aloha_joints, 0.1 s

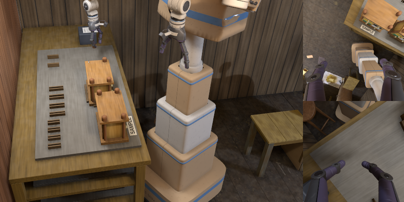R joints 54 76 -99 77 -47 9 66, 230 -551 115, -4 14 -99, 90 43 3, 40, tips 0 -28 146, 0 28 147. L joints 115 26 -100 110 -84 21 -98, 359 195 418, 0 0 -100, 0 -100 0, 126, tips 0 75 146, 0 -74 147. Torso joints 746. Base. Camera 1336 1091 1205, -55 -57 -61, -74 67 4
[2.003, 0.461, -1.742, 1.912, -1.463, 0.371, -1.704, 1.00, 0.000, 0.075, 0.146, 0.000, -0.074, 0.147, 0.943, 1.329, -1.726, 1.350, -0.821, 0.156, 1.158, 0.32, 0.000, -0.028, 0.146, 0.000, 0.028, 0.147, 0.746, 0.000, 0.000, 0.000]

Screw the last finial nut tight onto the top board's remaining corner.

[2.003, 0.461, -1.743, 1.911, -1.463, 0.370, -1.704, 1.00, 0.000, 0.075, 0.146, 0.000, -0.074, 0.147, 0.852, 1.326, -1.789, 1.207, -0.663, 0.213, 1.057, 0.32, 0.000, -0.029, 0.146, 0.000, 0.028, 0.147, 0.746, 0.000, 0.000, 0.000]
